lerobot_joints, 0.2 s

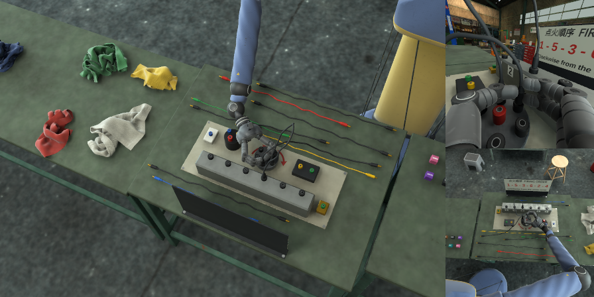R joints 46 64 -94 79 27 41 156, 790 -422 957, 57 81 -14, 82 -57 5, 5, tips 0 -14 157, 15 13 159, -15 15 160. Torso joints 931. Base. Camera 1499 -17 2623, -36 -31 -88, -50 86 -9
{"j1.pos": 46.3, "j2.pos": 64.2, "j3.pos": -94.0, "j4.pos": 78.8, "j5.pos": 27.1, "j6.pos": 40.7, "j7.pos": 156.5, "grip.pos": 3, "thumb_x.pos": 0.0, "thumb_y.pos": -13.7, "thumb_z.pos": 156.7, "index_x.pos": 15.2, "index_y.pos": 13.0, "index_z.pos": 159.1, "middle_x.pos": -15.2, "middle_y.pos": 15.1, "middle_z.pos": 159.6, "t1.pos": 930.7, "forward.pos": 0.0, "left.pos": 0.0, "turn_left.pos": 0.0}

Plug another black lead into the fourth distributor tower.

{"j1.pos": 47.0, "j2.pos": 63.8, "j3.pos": -95.4, "j4.pos": 78.1, "j5.pos": 28.0, "j6.pos": 40.8, "j7.pos": 157.4, "grip.pos": 0, "thumb_x.pos": 0.0, "thumb_y.pos": -7.7, "thumb_z.pos": 153.2, "index_x.pos": 15.2, "index_y.pos": 7.4, "index_z.pos": 156.1, "middle_x.pos": -15.2, "middle_y.pos": 8.1, "middle_z.pos": 156.1, "t1.pos": 930.5, "forward.pos": 0.0, "left.pos": 0.0, "turn_left.pos": 0.0}
